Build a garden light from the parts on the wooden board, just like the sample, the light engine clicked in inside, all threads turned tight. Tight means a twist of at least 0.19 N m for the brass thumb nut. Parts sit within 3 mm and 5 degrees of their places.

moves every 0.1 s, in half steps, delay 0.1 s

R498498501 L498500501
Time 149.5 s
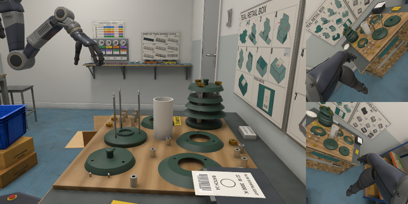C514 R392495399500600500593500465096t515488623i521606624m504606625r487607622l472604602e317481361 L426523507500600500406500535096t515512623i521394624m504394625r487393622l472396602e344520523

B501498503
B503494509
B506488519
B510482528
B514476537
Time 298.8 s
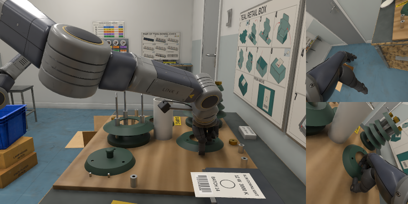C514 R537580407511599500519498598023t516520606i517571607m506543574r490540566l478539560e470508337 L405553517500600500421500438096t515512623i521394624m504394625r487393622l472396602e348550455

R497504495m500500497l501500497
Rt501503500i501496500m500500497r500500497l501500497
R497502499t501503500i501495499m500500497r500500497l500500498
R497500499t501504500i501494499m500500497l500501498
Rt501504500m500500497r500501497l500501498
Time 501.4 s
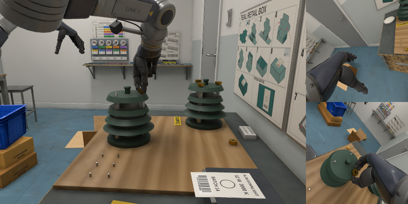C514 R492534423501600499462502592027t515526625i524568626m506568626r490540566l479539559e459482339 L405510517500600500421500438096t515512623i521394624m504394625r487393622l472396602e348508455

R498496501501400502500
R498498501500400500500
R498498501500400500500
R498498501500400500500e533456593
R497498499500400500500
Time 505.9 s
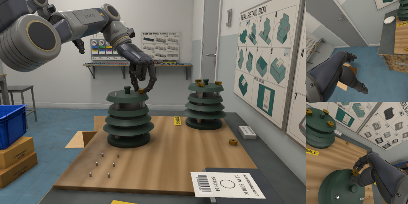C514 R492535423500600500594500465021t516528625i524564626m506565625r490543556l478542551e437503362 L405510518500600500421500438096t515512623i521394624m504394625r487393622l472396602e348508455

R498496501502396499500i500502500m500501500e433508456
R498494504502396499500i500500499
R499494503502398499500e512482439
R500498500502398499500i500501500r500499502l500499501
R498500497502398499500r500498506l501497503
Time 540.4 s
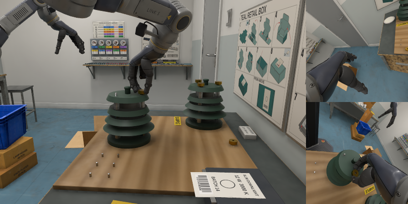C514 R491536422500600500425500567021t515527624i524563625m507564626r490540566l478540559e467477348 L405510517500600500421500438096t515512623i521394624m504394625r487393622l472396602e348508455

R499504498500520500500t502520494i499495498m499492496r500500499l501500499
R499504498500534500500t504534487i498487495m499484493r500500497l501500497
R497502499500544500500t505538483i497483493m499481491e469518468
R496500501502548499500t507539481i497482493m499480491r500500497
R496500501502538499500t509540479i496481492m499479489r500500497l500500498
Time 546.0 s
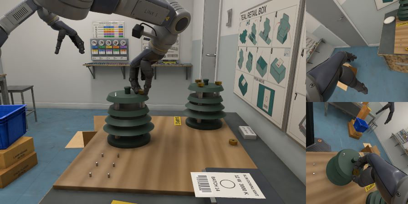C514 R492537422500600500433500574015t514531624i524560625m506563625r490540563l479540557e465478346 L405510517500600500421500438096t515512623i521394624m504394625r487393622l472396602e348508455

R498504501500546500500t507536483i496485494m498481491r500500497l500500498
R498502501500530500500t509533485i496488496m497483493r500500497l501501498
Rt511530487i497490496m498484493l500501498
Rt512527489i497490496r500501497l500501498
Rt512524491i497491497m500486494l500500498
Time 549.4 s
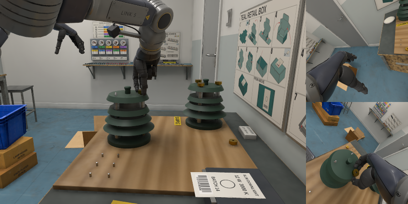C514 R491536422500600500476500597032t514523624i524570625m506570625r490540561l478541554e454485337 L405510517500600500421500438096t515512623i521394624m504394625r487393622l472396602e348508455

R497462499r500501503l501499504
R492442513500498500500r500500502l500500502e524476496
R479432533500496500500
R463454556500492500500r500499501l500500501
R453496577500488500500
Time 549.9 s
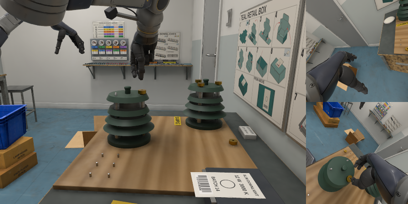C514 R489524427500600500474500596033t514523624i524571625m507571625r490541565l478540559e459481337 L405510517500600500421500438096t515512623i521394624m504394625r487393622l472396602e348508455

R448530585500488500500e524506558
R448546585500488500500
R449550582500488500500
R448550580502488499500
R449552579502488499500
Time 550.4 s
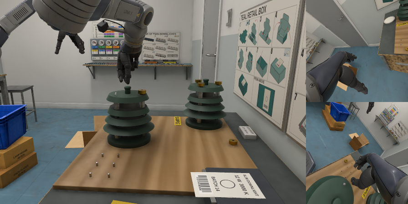C514 R475534450500600499462501593033t514523624i524571625m507571625r490540566l479539560e464482352 L405510518500600500421500438096t515512623i521394624m504394625r487393622l472396602e348508455

R450556576502488499500e504506574
R454564571502490499500e499506575
R459574565502490499500e489510574
R468584553502492499500e479514569
R479590533502496499500e473518556
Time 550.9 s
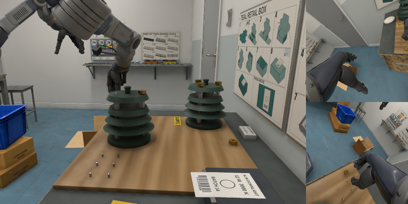C514 R462552470500600499452501588033t514523624i524571625m507571625r490540566l479539560e463485373 L405510518500600500421500438096t515512623i521394624m504394625r487393622l472396602e348508455

R488584515502498499500e473516542
R497564502
R501538497
R501516497
hold
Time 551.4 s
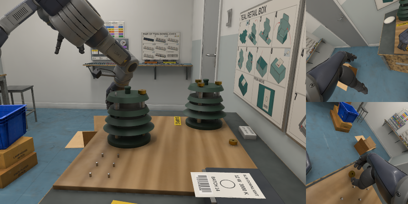C514 R460569474500600499451501587033t514523624i524571625m507571625r490540566l479539560e457489384 L405510518500600500421500438096t515512623i521394624m504394625r487393622l472396602e348508455

R499500498
hold
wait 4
R501496497
hold
R501498497
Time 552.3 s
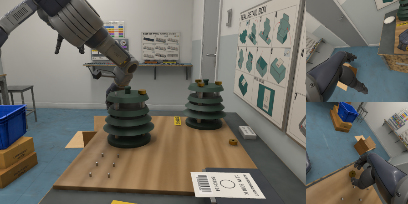C514 R460569474500600500451501587033t514523624i524571625m507571625r490540566l479539560e457489384 L405510518500600500421500438096t515512623i521394624m504394625r487393622l472396602e348508455

hold
hold
R498510497
R497522495501500502500
R497524495
R498520497
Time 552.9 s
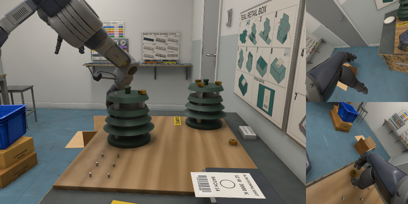C514 R460572473500600500451500587033t514523624i524571625m507571625r490540566l479539560e456489384 L405510518500600500421500438096t515512623i521394624m504394625r487393622l472396602e348508455

R499512498
hold
hold
hold
Rt501507500i500493500m500492500
Rt501511500i500490500m500489500
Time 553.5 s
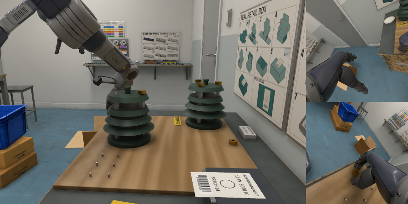C514 R460575473500600500451500587033t514523624i524571625m507571625r490540566l479539560e455490386 L405510518500600500421500438096t515512623i521394624m504394625r487393622l472396602e348508455

Rt501501500i499501500m500500499
Rt500507498i499498499m499497498r500500499l500500499
Rt501514496i499495498m499494497r500500497l501500497
Rt502520494i499490498m499490497
Ri499491498r500500497
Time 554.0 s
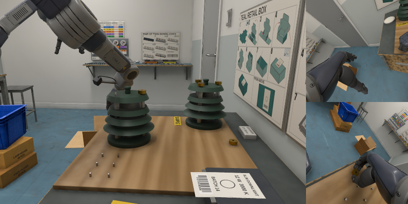C514 R460575473500600500451500587019t515531623i523565624m506565624r490540565l479539558e455490386 L405510518500600500421500438096t515512623i521394624m504394625r487393622l472396602e348508455

Rt501513496i499492498m500493498r500500497l500500498
R499484498t500510497i499494498m500495498l500500498
R499462498r500500497l500500498
R502436492500496500500i499494499r500500497l501501498
R507414478500486500500l500501498e535478462
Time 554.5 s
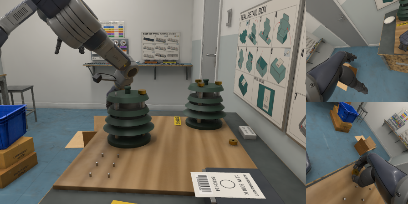C514 R460571473500600500451500587018t515531623i524565625m506564624r490540560l479540555e456490384 L405510518500600500421500438096t515512623i521394624m504394625r487393622l472396602e348508455

R517406460500476500500t501512496r500501498l500501498e540472459
R526412442500466500500t501514496i499492498m500493498l500501498e536472460
R531420431500458500500t501516495i499491497m500492497r500501499e533470466
R532422426498454501500t501517495r499501499l500501499e533464474
R532424426498452501500t501518494i498490497m500491497e533462478
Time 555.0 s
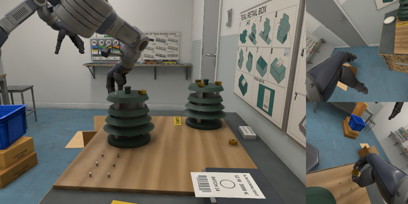C514 R466548461500600501431500572017t515532623i524564625m506564624r490541557l479541552e465483372 L405510517500600500421500438096t515512623i521394624m504394625r487393622l472396602e348508455

R534424425498452501500r500501499e533460481
R534428425498452501500e531458485
R534436425499452503500e527458487
R526464442499462503500r499501499
R513506470498480501500
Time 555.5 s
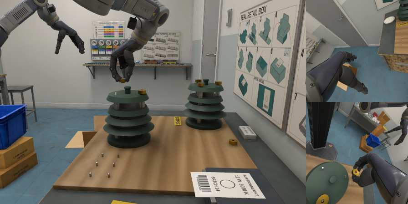C514 R476529441500600500406500535017t515532623i523564625m506563625r490542556l478542551e473473365 L405510517500600500421500438096t515512623i521394624m504394625r487393622l472396602e348508455

R502526489500492500500t501515495i499491497m500492497
R497518499t501513497i499492498m501493498
Rt501512497i499493498m501494498r500501500
hold
Rt501513496
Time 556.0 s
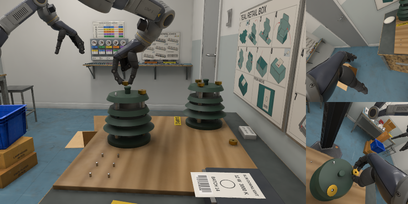C514 R478531437500600500403500526018t515531624i524564625m506563625r489543556l478542551e473473365 L405510518500600500421500438096t515512623i521394624m504394625r487393622l472396602e348508455

hold
hold
R498504497
R498508497
R496510498
R497508499
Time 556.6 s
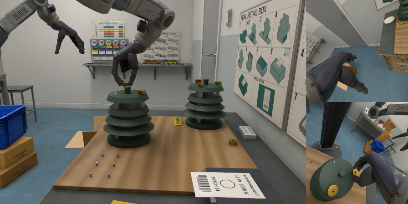C514 R478533437500600500403500526018t515531624i524564625m507563625r490543556l478542551e473473365 L405510517500600500421500438096t515512623i521394624m504394625r487393622l472396602e348508455

R497508499
R499508498
R499506498
R499504498
Rt501514495m499493497
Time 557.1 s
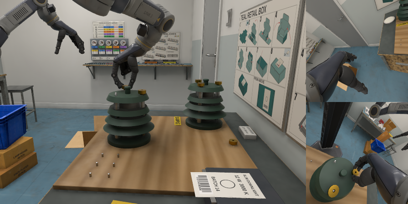C514 R478535437500600500403499526018t515531624i524564625m507563625r490543556l478542551e472474366 L405510517500600500421500438096t515512623i521394624m504394625r487393622l472396602e348508455

Rt501513496m499494497
hold
Rm500494498
Rt502514496
Rt502516495i499492498m500492498
R497500499500508500500t502518494i498491498m500491497
R498502497499546498500t502516495i498492498m500492497e487516458
R498502497499586498500t502515495m500493497
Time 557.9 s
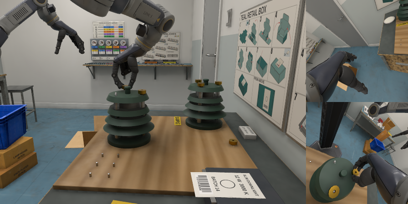C514 R478535437500600500406500533017t515531624i524564625m506563625r490543556l478542551e472474365 L405510518500600500421500438096t515512623i521394624m504394625r487393622l472396602e348508455

R497502495500604500500t502514496
R497502495500608500500i499493498m500494498e429552418
R497502495500610500500t502513496
R497502495500610500500
R496502498500606500500
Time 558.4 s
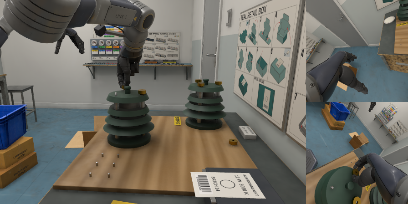C514 R477535436500600500475500597017t515532624i523564625m506564625r490543556l478542551e456487344 L405510518500600500421500438096t515512623i521394624m504394625r487393622l472396602e348508455

R496502498499604498500
R496502498499604498500
R496502498500604500500
R497500499500596500500
R497500499497588499500
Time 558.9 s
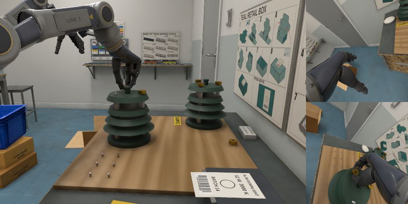C514 R477535436500600501566499575017t515532624i523565625m506564625r490543556l478542551e428503347 L405510517500600500421500438096t515512623i521394624m504394625r487393622l472396602e348508456

R496502498497582499500e478512550
R495504496498576501500t502512497i499493498
R496502498500572500500
R496502498499574498500
R496502498498584501500e586478551
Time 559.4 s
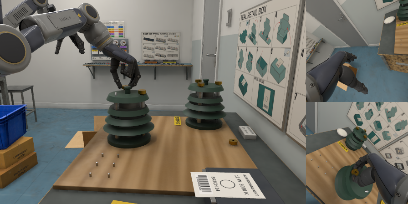C514 R477535437500600501599500511018t516531624i524564625m506564625r490543556l478542551e424506360 L405510518500600500421500438096t515512623i521394624m504394625r487393622l472396602e348508455

R497502499498590501500
R497500499498564501500
R497500499500526500500
R496500498
hold
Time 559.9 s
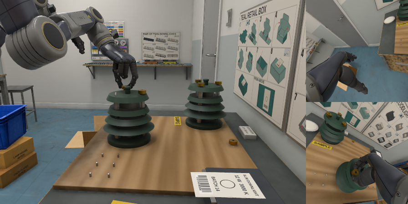C514 R477535437501600500591499459017t516531624i524564625m506563625r490543556l478542551e439502372 L405510518500600500421500438096t515512623i521394624m504394625r487393622l472396602e348507455

Rt501511497i499494498m500495498
Rt500504499i500498499m500498499
Rt500499500i500501500m500501500
Rt500498500i500502500m500502500
Rt500497500i500502500m500503500
Rm500502500
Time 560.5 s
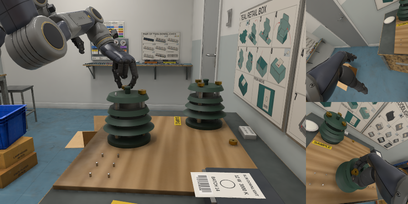C514 R477535437501600500591500459021t516529624i524567625m506565625r490543556l478542551e439502372 L405510518500600500421500438096t515512623i521394624m504394625r487393622l472396602e348507455

hold
hold
R502498499500494500500
R503496498500462500500
R499496496501424502500t500499500r500499502l500499501e456518438
R497496495501410502500
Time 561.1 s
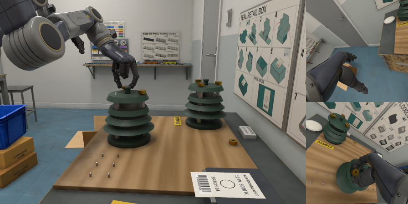C514 R477535437500600500596500471024t516528624i524568625m506567625r490543556l478542551e437503369 L405510518500600500421500438096t515512623i521394624m504394625r487393622l472396602e348507455

R498496497500410500500t499498500m500501500r500498506l501498505
R499496498499410498500r500499504l501499503e427512466
R500494500502410499500e457502468
R500494500502408499500r500500502l500500502
R501496497502404499500e565472435
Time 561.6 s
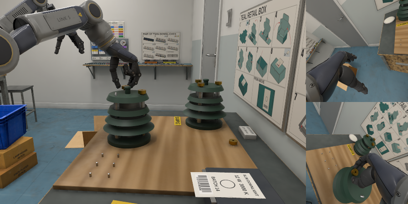C514 R477534437499600499584501554027t515526624i524568625m506568625r490541561l479540555e420506356 L404510517500600500421500438096t515512623i521394624m504394625r487393622l472396602e348508456

R499500496500402500500r500500502
R501502494498400501500r500500502l500500502
R501500494499400503500r500500502
R501498497501400502500
R500496500501400502500r500499501l501500501
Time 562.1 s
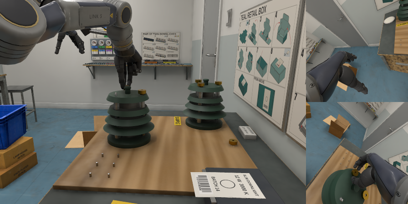C514 R477534436500600499507501600027t515526624i524568625m506568625r490541564l478540558e445494342 L405510517500600500421500438096t515512623i521394624m504394625r487393622l472396602e348508455

R501494502501400502500r500499501
R501496502501398502500
R498496501501398502500l500499501
R498496501500400500500
R498498501500400500500e549448592
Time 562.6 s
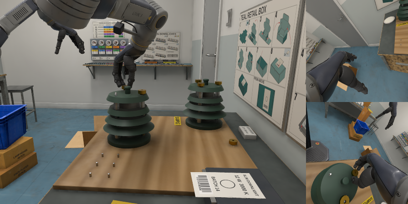C514 R477534436500600500422500563027t515526624i524568625m506568625r490540566l479539559e467480355 L405510517500600500421500438096t515512623i521394624m504394625r487393622l472396602e348508455

R497498499500400500500
R497498499500400500500
R498498501500400500500
R498498501500400500500e505462583
R497498499500416500500
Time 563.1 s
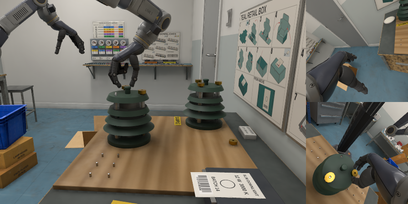C514 R477534437500600500404500472027t515526624i524568625m506568625r490540566l478539560e475468379 L405510517500600500421500438096t515512623i521394624m504394625r487393622l472396602e348508455

R499498498500456500500
hold
hold
hold
hold
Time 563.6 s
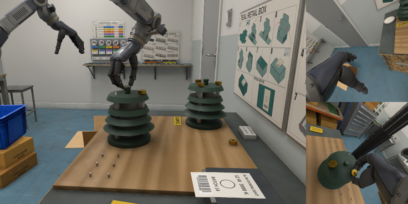C514 R477534437500600500422500438027t515526624i524568625m506568625r490540566l478539560e475464387 L405510517500600500421500438096t515512623i521394624m504394625r487393622l472396602e348508455

hold
R497500499
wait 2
R498504497t500502500i500498500m500498500
R498508497t500504500i500496500m500495500
R497506499500508500500
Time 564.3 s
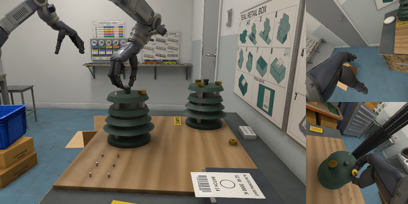C514 R477534437500600500422500438026t515526624i524567625m506568625r490540566l478539560e475465387 L405510518500600500421500438096t515512623i521394624m504394625r487393622l472396602e348508455

R497502499500524500500t500504500i499496500m500495500
R498500497500560500500t500499500m499500500e502512463
R498500497501592497500t501505499i499499500m500498499l501500499
R499500496502606499500t502511497i499496499m500496498r500500497l501500497
R498498497501608502500t502515496i499495498m500494498e482542404
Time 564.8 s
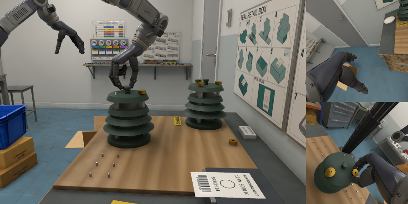C514 R477535437501600500403501476020t515528624i524563625m506563625r490540566l479539560e475468379 L405510518500600500421500438096t515512623i521394624m504394625r487393622l472396602e348507455

R498498497500608500500r500500497l501500497
R498498497500608500500i500494498m500494498r500500497l501501497
R495498496500608500500e444550408
R495500496500608500500i499493498r500500497l500500498
R495500496500608500500t504513496m499493497r500501497l500500498
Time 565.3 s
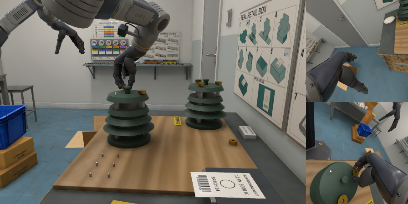C514 R477535437500600499430500572017t513530624i524563625m507563625r490540561l479540555e465481352 L405510517500600500421500438096t515512623i521394624m504394625r487393622l472396602e348508455

R495500496499608498500
R493500497499604498500
R494500499499602498500t504512497r500501498l500501498
R494498499499602498500
R494498499499602498500
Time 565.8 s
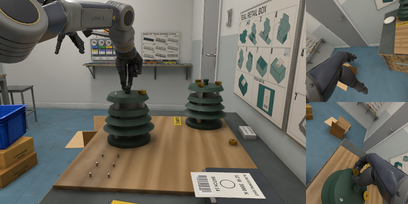C514 R477535436499600500524501597017t514531624i524564625m506563625r490541558l479540553e440497342 L405510517500600500421500438096t515512623i521394624m504394625r487393622l472396602e348508455

R496498501499596498500r499501499l500501499
R496498501499588498500
R494498499497582499500e487508545
R494500499497578499500
R496500501496576498500
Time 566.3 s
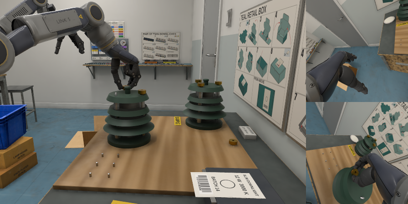C514 R477535436499600500590501543017t515530624i524564625m506562625r490542556l478541551e420506357 L405510518500600500421500438096t515512623i521394624m504394625r487393622l472396602e348508455

R496500501497580499500e584484540
R497498499499588498500
R497498499499586498500
R497496502499554498500
hold
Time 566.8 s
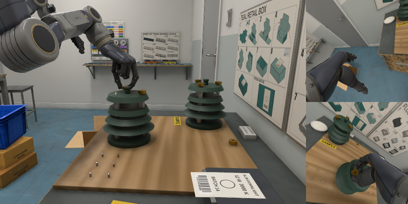C514 R477535436500600501594500467017t515530624i524564625m506562624r490542556l478541551e437502370 L405510517500600500421500438096t515512623i521394624m504394625r487393622l472396602e348507455

hold
hold
R497498499498496501500t501509498i499495499m500496499r500501500
R498496501498488501500t500503500i500498500m500499500r500501500
R497496499500456500500t500499500i500501500m500501500r500499500e483510463
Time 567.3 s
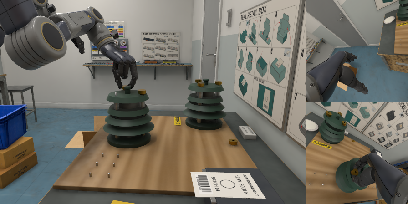C514 R477535437500600500592500460017t515530624i524564625m506562625r490542556l478541551e438502372 L405510517500600500421500438096t515512623i521394624m504394625r487393622l472396602e348507455

R498496497500420500500t500498500i500502500m500502500r500499500
R498496497500408500500t500497499i500503499m500503499
R496496498502410499500e420516452
R497496499502412499500t500498500
R498494501502412499500e466500470
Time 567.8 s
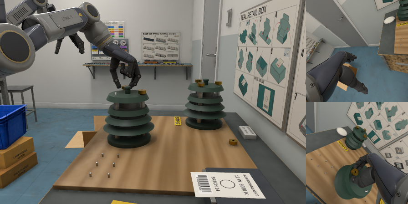C514 R477535436499600499597501525024t515527624i524567625m505566625r490542556l478541551e425506359 L405510517500600500421500438096t515512623i521394624m504394625r487393622l472396602e348508455

R500496500502410499500i500499500
R502498496500406500500m500499500
R501502494500402500500
R499502496500400500500m500501501r500499502l500499501
R501500494498400501500i500501501r500498503l501498505
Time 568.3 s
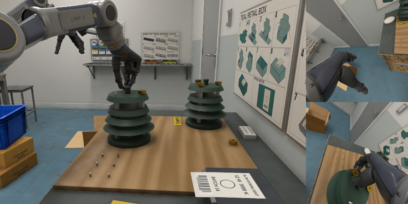C514 R477534437500600500542500591025t515526624i524567625m505566624r490542556l478541551e433501345 L405510518500600500421500438096t515512623i521394624m504394625r487393622l472396602e348508455

R501496497499400503500r500499506
R500496500501400502500m501501500r500501504
R498496501501398502500r500500502
R498496501501398502500r500500502l500500502
R499496503501400502500r500500502
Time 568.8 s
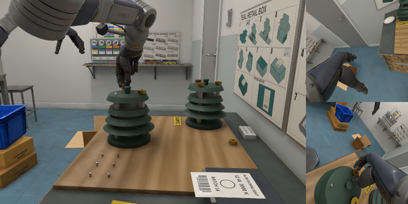C514 R477534436500600499450501586026t515526624i524568626m506568625r490541562l479539556e460484347 L405510517500600500421500438096t515512623i521394624m504394625r487393622l472396602e348508455

R498498501500400500500r500500502
R498498501500400500500r500500502l500500502e547448593
R498498501500400500500r500500502
R499498498500400500500
R497498499500400500500r500500501e511462589
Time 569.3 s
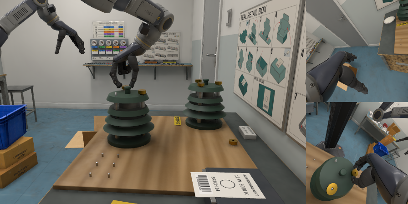C514 R477534437500600499400500508026t515526624i524568626m506568625r490540565l478539559e474471370 L405510517500600500421500438096t515512623i521394624m504394625r487393622l472396602e348508455

R497498499500400500500
R497498499500420500500
R499498498500460500500
hold
hold
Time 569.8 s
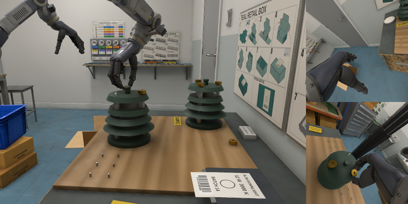C514 R477534437500600500422500438026t515526624i524568626m506568625r490540566l478539559e475465387 L405510518500600500421500438096t515512623i521394624m504394625r487393622l472396602e348508455

R499500498
R499502498t500504500i500494500m500495500
R497506499
R499508498500504500500t500504500i500494499m500495500
R499504498500512500500t500501500i500498499m500499500
